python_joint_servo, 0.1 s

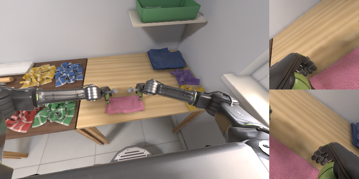R joints 46 35 -73 101 26 -65 68, 481 -93 816, -8 11 -99, 100 6 -7, 50, tips 15 14 125, 21 80 126, 4 80 125, -12 80 121, -28 82 109. L joints 75 36 -111 100 34 -51 90, 485 108 814, -9 -11 -99, -99 7 8, 51, tips 15 -14 125, 21 -80 125, 4 -80 125, -12 -80 121, -27 -82 110. Torso joints 472. Base. Head -8 54. Camera 96 -10 1431, 58 -8 -81, -14 -99 0
right.servo_j([0.801, 0.611, -1.280, 1.767, 0.456, -1.143, 1.181])
right.gripper.move(0.050)
right.move_thumb(0.015, 0.014, 0.125)
right.move_index(0.021, 0.080, 0.126)
right.move_middle(0.004, 0.080, 0.125)
right.move_ring(-0.012, 0.080, 0.121)
right.move_little(-0.028, 0.082, 0.109)
left.servo_j([1.304, 0.626, -1.942, 1.751, 0.593, -0.884, 1.576])
left.gripper.move(0.051)
left.move_thumb(0.015, -0.014, 0.125)
left.move_index(0.021, -0.080, 0.125)
left.move_middle(0.004, -0.080, 0.125)
left.move_ring(-0.012, -0.080, 0.121)
left.move_little(-0.027, -0.082, 0.110)
torso.move(0.472)
base.move(0.000, 0.000, 0.000)
head.move(-0.140, 0.943)

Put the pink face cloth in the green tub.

right.servo_j([0.803, 0.606, -1.279, 1.761, 0.441, -1.139, 1.182])
right.gripper.move(0.051)
right.move_index(0.021, 0.079, 0.126)
right.move_ring(-0.012, 0.079, 0.121)
right.move_little(-0.027, 0.082, 0.109)
left.servo_j([1.305, 0.623, -1.938, 1.742, 0.593, -0.881, 1.572])
left.move_ring(-0.013, -0.080, 0.121)
left.move_little(-0.027, -0.082, 0.109)
